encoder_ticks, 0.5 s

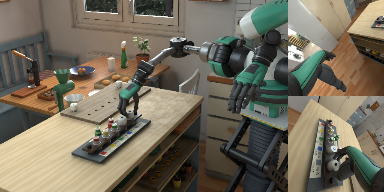R joints 122 93 -121 115 -114 55 -144, 476 -411 74, 0 0 -100, 99 -10 0, 36, tips 15 21 124, 24 72 125, 6 72 125, -10 41 66, -22 39 59. L joints 107 58 -66 121 79 -98 60, 443 170 298, 0 0 -100, -100 0 0, 96, tips 15 12 123, 21 -106 124, 4 -106 125, -13 -107 122, -28 -104 102. Torso joints 262. Base. Camera 1334 762 747, -58 -72 -38, -77 63 -2
3438,3104,673,3359,748,2669,410,36,15,21,124,24,72,125,6,72,125,-10,41,66,-22,39,59,3263,2703,1298,3430,2947,929,2732,96,15,12,123,21,-106,124,4,-106,125,-13,-107,122,-28,-104,102,262,0,0,2048

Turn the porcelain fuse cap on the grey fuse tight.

3399,3018,689,3389,599,2864,871,17,16,32,122,23,64,124,6,65,123,-10,41,64,-21,39,58,3264,2703,1298,3430,2947,928,2733,96,15,12,123,21,-106,124,4,-106,125,-13,-107,122,-28,-104,102,262,0,0,2048
